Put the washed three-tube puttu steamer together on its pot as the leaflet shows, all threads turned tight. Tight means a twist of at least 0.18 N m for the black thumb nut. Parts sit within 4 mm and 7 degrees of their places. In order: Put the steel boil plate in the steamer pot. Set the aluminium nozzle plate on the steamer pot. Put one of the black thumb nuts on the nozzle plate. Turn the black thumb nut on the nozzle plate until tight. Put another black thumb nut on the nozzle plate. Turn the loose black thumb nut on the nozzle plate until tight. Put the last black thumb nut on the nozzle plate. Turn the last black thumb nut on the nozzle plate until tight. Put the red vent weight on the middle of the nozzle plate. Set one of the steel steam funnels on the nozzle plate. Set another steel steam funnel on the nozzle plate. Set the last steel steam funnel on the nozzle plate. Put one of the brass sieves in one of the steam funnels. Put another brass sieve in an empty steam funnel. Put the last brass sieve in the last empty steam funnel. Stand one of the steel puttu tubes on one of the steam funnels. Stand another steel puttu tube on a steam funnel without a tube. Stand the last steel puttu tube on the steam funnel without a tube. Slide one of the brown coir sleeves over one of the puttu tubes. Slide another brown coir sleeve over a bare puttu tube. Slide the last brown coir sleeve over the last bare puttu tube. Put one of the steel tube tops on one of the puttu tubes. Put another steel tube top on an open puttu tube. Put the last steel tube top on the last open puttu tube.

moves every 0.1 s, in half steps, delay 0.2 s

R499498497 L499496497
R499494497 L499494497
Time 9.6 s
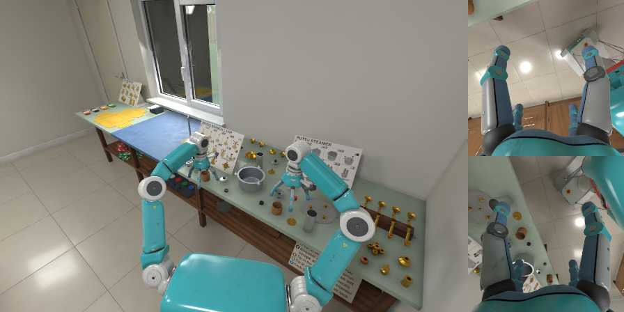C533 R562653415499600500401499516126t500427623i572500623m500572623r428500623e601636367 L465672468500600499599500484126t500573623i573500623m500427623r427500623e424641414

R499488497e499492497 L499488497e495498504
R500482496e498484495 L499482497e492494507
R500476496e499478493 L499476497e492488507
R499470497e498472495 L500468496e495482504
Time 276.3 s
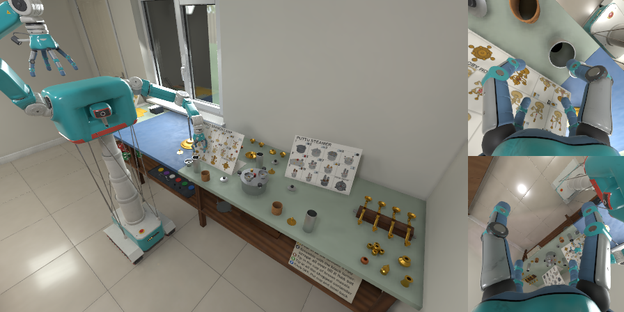C533 R328544479500600501561499579126t500427623i572500623m500572623r428500623e265526477 L442696580499600500425500434084t500549623i549500624m500452623r452500623e409627641

L413544535500558500500
L437558525500546500500
L461566513500530500500
L480564507500516500500
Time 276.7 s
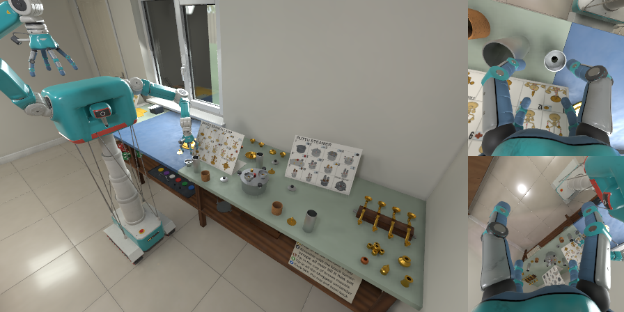C533 R328544479500600501561499579126t500427623i572500623m500572623r428500623e265526477 L423705588500600500404500471084t500549623i549500624m500452623r452500623e405627654

L493548505
L497528501
L499512502
hold
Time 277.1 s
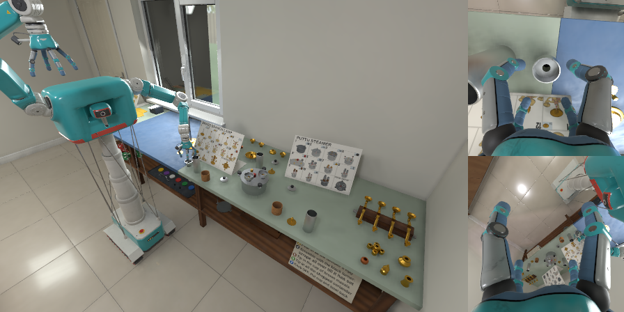C533 R328544479500600501561499579126t500427623i572500623m500572623r428500623e265526477 L419717589500600500402500481084t500549623i549500624m500452623r452500623e403633654

hold
L498498499
hold
hold
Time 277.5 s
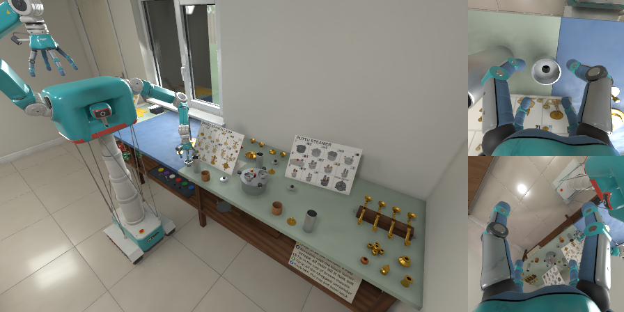C533 R328544479500600501561499579126t500427623i572500623m500572623r428500623e265526477 L419718590500600500402500481084t500549623i549500624m500452623r452500623e402634653

L499506502t500497500i497500500m500503500r503500500
L499516502498502499500t500493499i491500499m500510499r510500499
L499528502t500498500i498500500m500502500r502500500
L499534502t500492499i489500499m500512499r511500499
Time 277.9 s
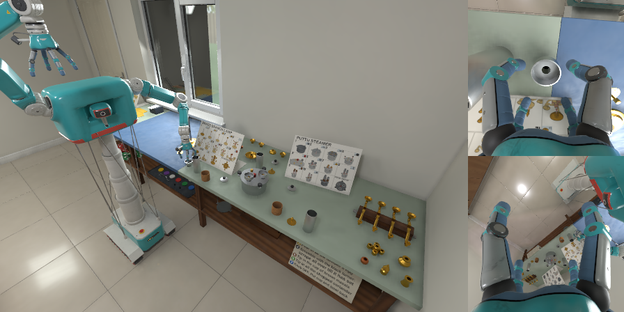C533 R328544479500600501561499579126t500427623i572500623m500572623r428500623e265526477 L419720589500600500402500481081t500547623i547500624m500453623r453500623e402635653

L498534499t500502500i502500500m500497500r497500500
L500530500
L499524502
L499518502
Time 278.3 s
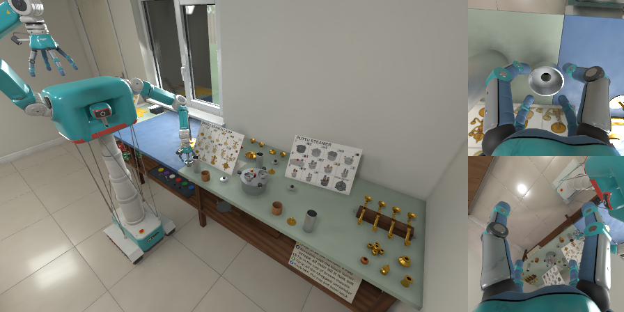C533 R328544479500600501561499579126t500427623i572500623m500572623r428500623e265526477 L419727589500600500402500482070t500543623i541500623m500459623r459500623e401638651

L497510501
hold
L500498500
hold
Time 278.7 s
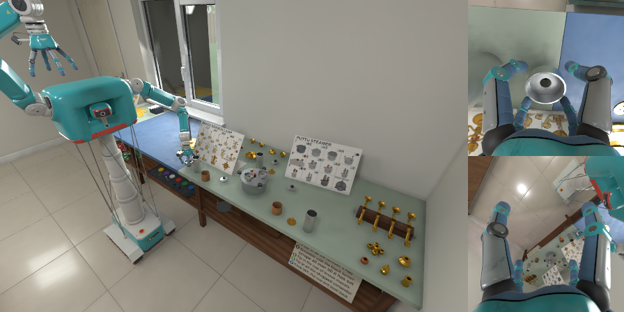C533 R328544479500600501561499579126t500427623i572500623m500572623r428500623e265526477 L419731589500600500402500482078t500546623i545500623m500455623r455500623e400641650

hold
hold
Lt500495500i495500500m500505500r505500500
hold
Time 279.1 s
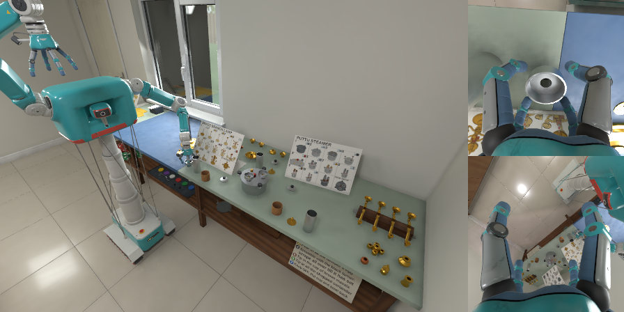C533 R328544479500600501561499579126t500427623i572500623m500572623r428500623e265526477 L419731589500600500402500482078t500546623i545500623m500455623r455500623e400641650

Lt500495500i495500500m500505500r505500500
Lt500495500i495500500m500505500r505500500
Lt500495500i495500500m500505500r505500500
Lt500495500i495500500m500505500r505500500
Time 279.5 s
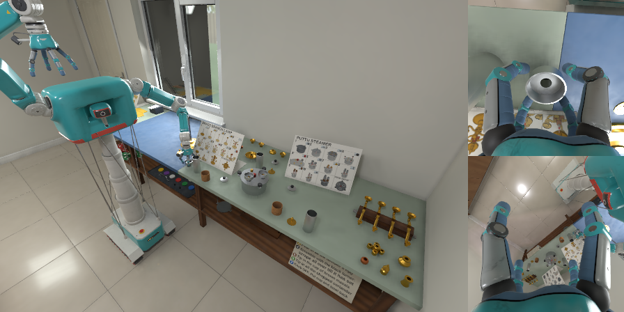C533 R328544479500600501561499579126t500427623i572500623m500572623r428500623e265526477 L419731589500600500402500482068t500541623i541500623m500459623r459500623e400641650

Lt500495500i495500500m500505500r505500500
Lt500495500i495500500m500505500r505500500
L502496501t500495500i495500500m500505500r505500500
L502494501t500496499i493500498m500506499r506500499
L500484500t500485495i477500492m500522492r522500492
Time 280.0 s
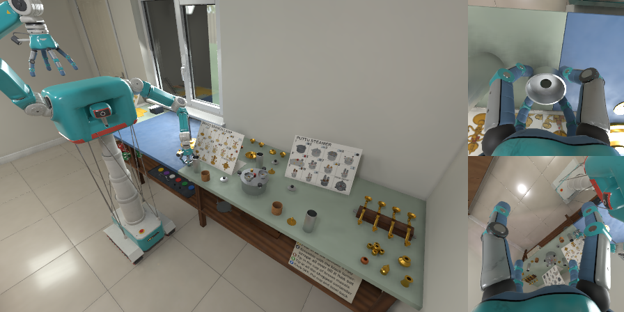C533 R328544479500600501561499579126t500427623i572500623m500572623r428500623e265526477 L419731589500600500402500482056t500535623i535500623m500465623r465500623e400641650

L498466499500498500500t500475489i464500483m500536483r535500483
L500442500500488500500t500472487i461500479m500539479r539500479
L499420502500474500500m500538480r538500480
L499400502499452502500
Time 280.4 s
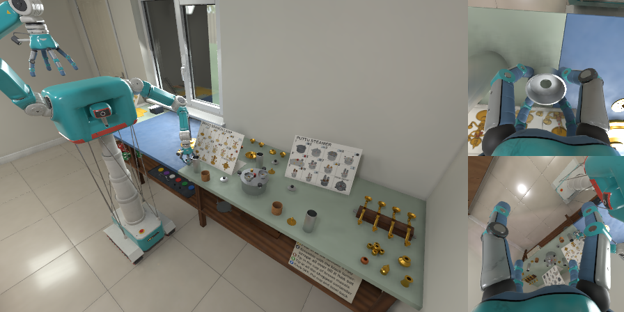C533 R328544479500600501561499579126t500427623i572500623m500572623r428500623e265526477 L419728589500600500402500482052t500533623i533500623m500467622r467500622e401639651

L500388500499436502500
L500394500501442503500
L500410500502460501500
L500436500500480500500
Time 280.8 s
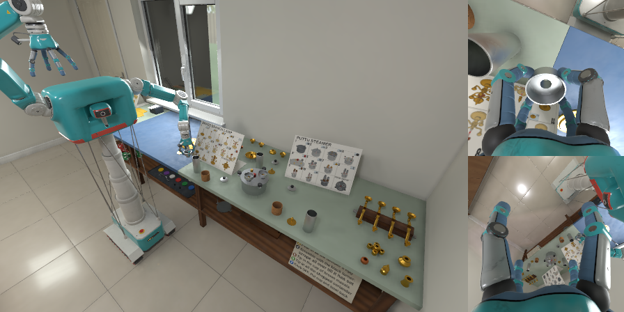C533 R328544479500600501561499579126t500427623i572500623m500572623r428500623e265526477 L419707589500600499413500450052t500532622i533500623m500467622r467500622e403630657

L500458500
L497478501
L499492502
hold
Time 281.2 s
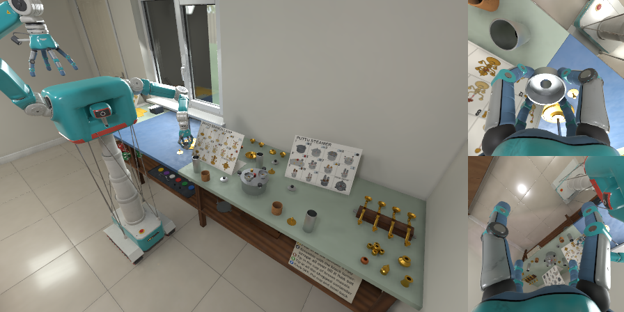C533 R328544479500600501561499579126t500427623i572500623m500572623r428500623e265526477 L419693589500600500424500435052t500532622i533500623m500467622r467500622e405623659

hold
hold
B505500500
B515500500
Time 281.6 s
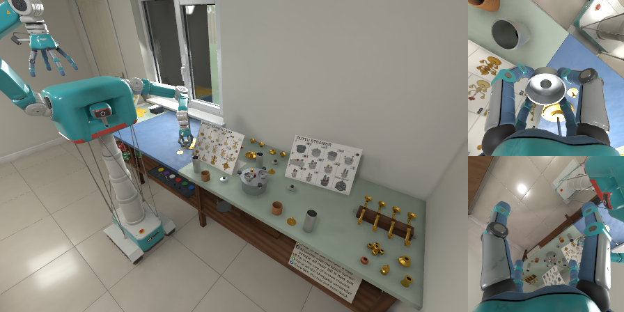C533 R328544479500600501561499579126t500427623i572500623m500572623r428500623e265526477 L419692589500600500424500435052t500532622i533500623m500467622r467500622e405623659

B525500500
L505500496 B534500500
B543500500
B551500500
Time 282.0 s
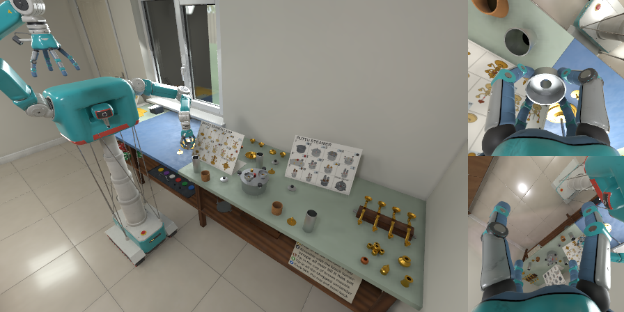C533 R334543475501600501561499579126t500427623i572500623m500572623r428500623e270526473 L425692585500600500424500435052t500532622i533500623m500467622r467500622e410623655

B557500500
B562500499
B565500499
B567500499
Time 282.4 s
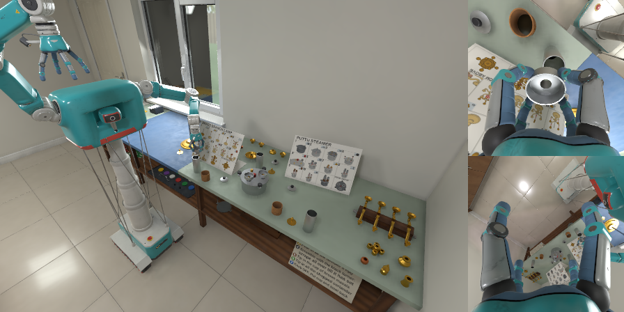C533 R352543460501600501561499579126t500427623i572500623m500572623r428500623e287526460 L444692570500600500424500435052t500532622i533500623m500467622r467500622e427623642

B566500499
B564500499
B560500499
B554500499
